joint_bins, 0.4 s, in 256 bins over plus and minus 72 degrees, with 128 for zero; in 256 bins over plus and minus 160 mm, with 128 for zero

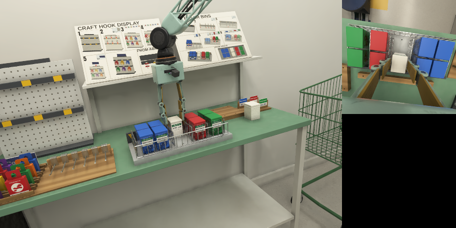R joints -49 57 70 0 53 -131, 670 728 116, 0 0 -100, 0 100 0, 65. Torso joints 151. Base. Camera -180 981 425, 91 -26 -32, -31 -94 -12

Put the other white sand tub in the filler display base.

129 124 130 128 130 127 95 128 128 128 128
